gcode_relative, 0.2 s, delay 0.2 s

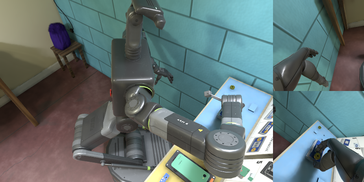R 459 -143 847, 0 -1 -100, 68 73 -1, 36, tips 15 21 124, 24 73 125, 6 72 125, -10 40 66, -22 39 59. L 238 325 611, 0 0 -100, -100 0 0, 96, tips 15 12 123, 21 -106 124, 4 -106 125, -13 -107 122, -28 -104 102. Base. Camera 51 -672 1688, -1 66 -75, 99 -8 -9

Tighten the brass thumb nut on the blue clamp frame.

T1 G91 G1 X0.5 Y0.1 Z-0.2 A0.0 B0.0 C14.8 S36.5
T2 G91 G1 X0.0 Y-0.4 Z0.2
